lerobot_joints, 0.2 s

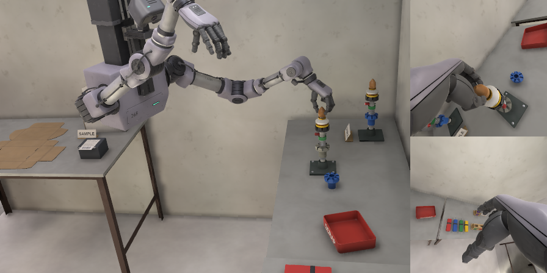R joints 117 -11 35 -2 -115 10, 607 -156 1541, 0 0 -100, 100 0 0, 96, tips 15 -12 123, 26 105 124, 5 106 125, -16 106 122, -40 102 103. L joints 33 47 83 45 -81 -2, 571 578 1041, -1 0 -100, -100 -6 1, 23, tips 14 -28 124, 22 -67 125, 5 -66 124, -11 -40 60, -27 -38 54. Torso joints 470. Base. Camera 1471 -1135 1912, -62 65 -44, 76 64 -13
{"right_j1.pos": 117.3, "right_j2.pos": -10.6, "right_j3.pos": 34.7, "right_j4.pos": -1.9, "right_j5.pos": -115.1, "right_j6.pos": 9.7, "right_grip.pos": 100, "right_thumb_x.pos": 15.0, "right_thumb_y.pos": -12.0, "right_thumb_z.pos": 123.1, "right_index_x.pos": 25.9, "right_index_y.pos": 105.4, "right_index_z.pos": 124.4, "right_middle_x.pos": 5.0, "right_middle_y.pos": 106.3, "right_middle_z.pos": 125.3, "right_ring_x.pos": -16.1, "right_ring_y.pos": 106.2, "right_ring_z.pos": 121.7, "right_little_x.pos": -39.7, "right_little_y.pos": 102.0, "right_little_z.pos": 103.2, "left_j1.pos": 33.1, "left_j2.pos": 47.0, "left_j3.pos": 83.0, "left_j4.pos": 45.5, "left_j5.pos": -81.4, "left_j6.pos": -2.3, "left_grip.pos": 24, "left_thumb_x.pos": 14.1, "left_thumb_y.pos": -28.1, "left_thumb_z.pos": 124.0, "left_index_x.pos": 22.3, "left_index_y.pos": -66.9, "left_index_z.pos": 124.9, "left_middle_x.pos": 5.0, "left_middle_y.pos": -65.8, "left_middle_z.pos": 123.8, "left_ring_x.pos": -11.4, "left_ring_y.pos": -39.8, "left_ring_z.pos": 59.7, "left_little_x.pos": -27.1, "left_little_y.pos": -37.6, "left_little_z.pos": 54.5, "t1.pos": 469.9, "forward.pos": 0.0, "left.pos": 0.0, "turn_left.pos": 0.0}

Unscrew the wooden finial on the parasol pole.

{"right_j1.pos": 117.4, "right_j2.pos": -10.6, "right_j3.pos": 34.4, "right_j4.pos": -1.9, "right_j5.pos": -114.9, "right_j6.pos": 9.7, "right_grip.pos": 100, "right_thumb_x.pos": 15.0, "right_thumb_y.pos": -12.0, "right_thumb_z.pos": 123.1, "right_index_x.pos": 25.9, "right_index_y.pos": 105.4, "right_index_z.pos": 124.4, "right_middle_x.pos": 5.0, "right_middle_y.pos": 106.3, "right_middle_z.pos": 125.3, "right_ring_x.pos": -16.1, "right_ring_y.pos": 106.2, "right_ring_z.pos": 121.8, "right_little_x.pos": -39.7, "right_little_y.pos": 102.0, "right_little_z.pos": 103.2, "left_j1.pos": 32.9, "left_j2.pos": 40.5, "left_j3.pos": 85.9, "left_j4.pos": 23.2, "left_j5.pos": -86.0, "left_j6.pos": 23.3, "left_grip.pos": 9, "left_thumb_x.pos": 16.8, "left_thumb_y.pos": -46.4, "left_thumb_z.pos": 118.6, "left_index_x.pos": 21.3, "left_index_y.pos": -56.7, "left_index_z.pos": 122.1, "left_middle_x.pos": 5.0, "left_middle_y.pos": -60.6, "left_middle_z.pos": 121.8, "left_ring_x.pos": -11.4, "left_ring_y.pos": -40.3, "left_ring_z.pos": 58.3, "left_little_x.pos": -27.2, "left_little_y.pos": -38.7, "left_little_z.pos": 52.7, "t1.pos": 469.9, "forward.pos": 0.0, "left.pos": 0.2, "turn_left.pos": 0.0}
